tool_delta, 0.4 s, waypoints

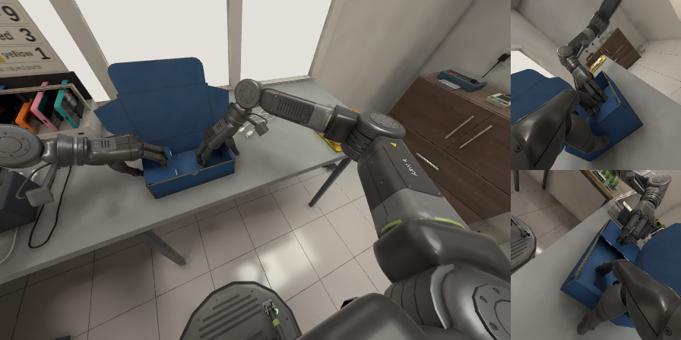R -74 427 371, 1 100 5, -89 3 -46, 96, tips 15 -12 123, 24 106 124, 6 106 125, -10 40 66, -22 39 59. L -243 389 289, 27 92 29, -85 37 -37, 47, tips 15 -15 125, 24 -78 125, 6 -76 126, -10 -40 66, -21 -39 60. Base. Head -24 40. Camera 445, 8 79 61, 100 -10 0

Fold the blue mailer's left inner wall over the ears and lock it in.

R501499506503501500500t500501500i500500500m499499501r500500500l500500500 L497508508480500500477t500491499i499504500m500503498r500500498l500500498 B500500500
